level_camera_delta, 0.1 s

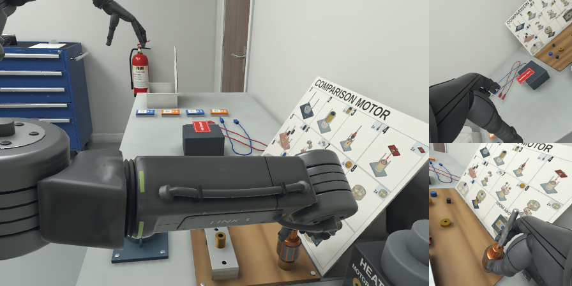R 142 331 405, -25 92 30, 78 0 63, 33, tips 13 17 104, 20 62 105, 5 62 105, -8 34 55, -18 33 50. L -262 97 952, 0 100 0, -99 0 -16, 81, tips 13 10 103, 18 -89 104, 3 -90 105, -11 -90 102, -24 -88 86. Base. Camera 1266, 1 40 92, 100 -4 0

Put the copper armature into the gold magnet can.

R500500500500500500501t500500500i500500500m500500500r500500501l500500500 L500500500 B500500500
